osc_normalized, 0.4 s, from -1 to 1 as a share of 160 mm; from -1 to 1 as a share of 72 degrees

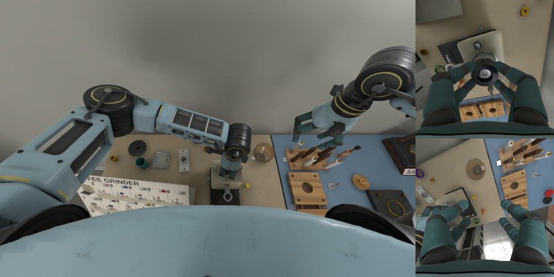R 333 -301 1125, 0 0 -100, -34 -94 0, 53, tips 19 -35 131, 19 35 131, -19 35 131, -19 -35 131. L 301 -81 949, 0 0 -100, 96 -26 0, 29, tips 19 23 131, 19 -23 131, -19 -24 131, -19 24 131. Base. Head 0 62. Camera 118 -3 1523, 47 0 -88, 0 -100 0

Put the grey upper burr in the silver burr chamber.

[0.000, 0.000, 0.000, 0.000, 0.000, 0.000, 0.05, 0.000, 0.000, 0.000, 0.000, 0.000, 0.000, 0.000, 0.000, 0.000, 0.000, 0.000, 0.000, 0.001, -0.004, -0.023, 0.000, 0.000, 0.000, 0.74, 0.000, 0.000, 0.000, 0.000, 0.000, 0.000, 0.000, 0.000, 0.000, 0.000, 0.000, 0.000, 0.000, 0.000, 0.000, 0.000, 0.000]
